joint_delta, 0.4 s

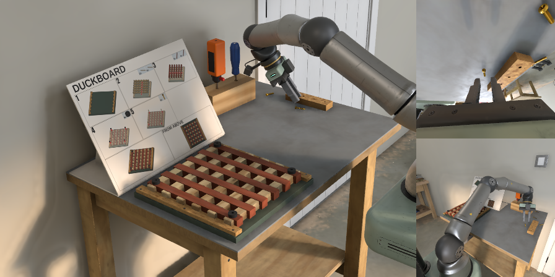R joints -9 56 -39 67 8 90 -48, 567 -174 42, -52 -22 -83, 39 -92 0, 22. Torso joints 413. Base. Camera -463 1446 897, 58 -67 -46, -77 -64 -4

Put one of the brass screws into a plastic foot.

R494507497513508483501500
